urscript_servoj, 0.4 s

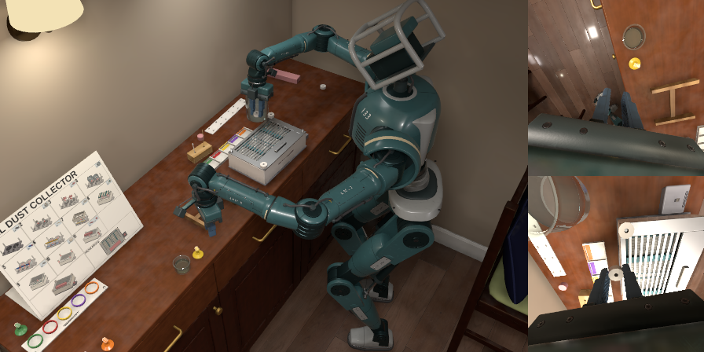R joints 93 42 -87 92 -85 88 -21, 508 -180 128, 3 12 -99, -95 32 1, 23. L joints 92 54 -81 69 87 -101 50, 538 413 154, 0 0 -100, 58 -81 0, 20. Torso joints 375. Base. Camera 169 1394 1359, 15 -70 -70, -99 -17 -4
servoj([1.6221, 0.7276, -1.5198, 1.5982, -1.4795, 1.5442, -0.3708]) # right
rq_move(201) # right
servoj([1.6089, 0.9447, -1.4059, 1.2071, 1.5172, -1.7603, 0.8808]) # left
rq_move(210) # left
set_torso([0.375])
set_base([0.000, 0.000, 0.0000])

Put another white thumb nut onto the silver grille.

servoj([1.6222, 0.4027, -1.5154, 1.2928, -1.4933, 1.5463, -0.4336]) # right
rq_move(255) # right
